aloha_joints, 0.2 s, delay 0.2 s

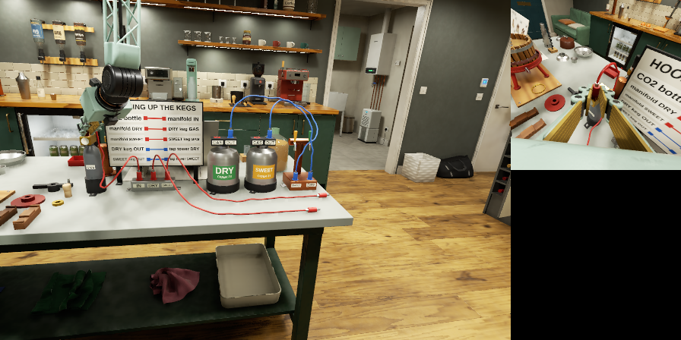R joints -42 46 139 -85 -58 -6, 216 552 259, -55 64 -54, 76 65 1, 17. Torso joints 225. Camera 613 -580 497, 18 93 -33, 98 -18 5
[-0.736, 0.799, 2.432, -1.483, -1.006, -0.113, 0.10, 0.225]

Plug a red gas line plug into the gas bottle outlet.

[-0.745, 0.781, 2.435, -1.482, -0.978, -0.093, 0.16, 0.225]
